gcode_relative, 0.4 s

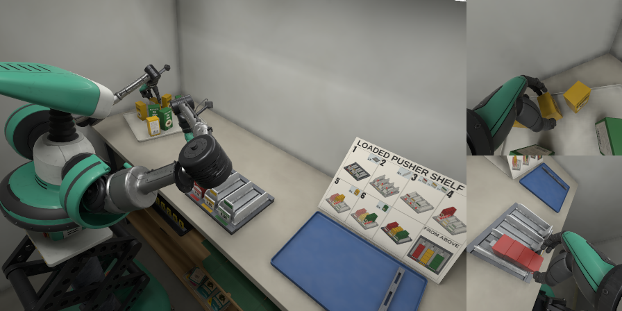R 405 -220 164, 5 16 -99, -5 -99 -16, 51, tips 15 14 124, 24 80 126, 6 80 125, -10 40 66, -22 39 60. L 668 437 97, 24 -3 -97, 3 -100 4, 63, tips 15 -8 124, 24 -86 126, 6 -86 126, -10 -40 66, -22 -39 59. Base. Camera -118 -769 772, 63 50 -60, 65 -75 6

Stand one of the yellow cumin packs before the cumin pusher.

T1 G91 G1 X0.0 Y0.0 Z0.0 A0.0 B0.0 C0.0 S51.0
T2 G91 G1 X0.7 Y-0.1 Z-2.8 A0.0 B0.0 C0.0 S63.0
